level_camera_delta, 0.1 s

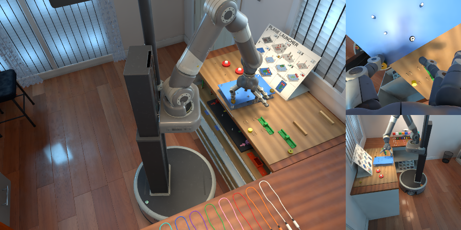R 357 1075 1032, 2 100 -2, 95 -3 -31, 92, tips 0 -63 176, 30 125 157, 0 53 178, -30 125 157. Base. Camera 1955, -4 76 65, 100 5 0

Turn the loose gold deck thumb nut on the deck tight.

R510500490500500500491t500510500i500500500m500499500r500500500 B500500500
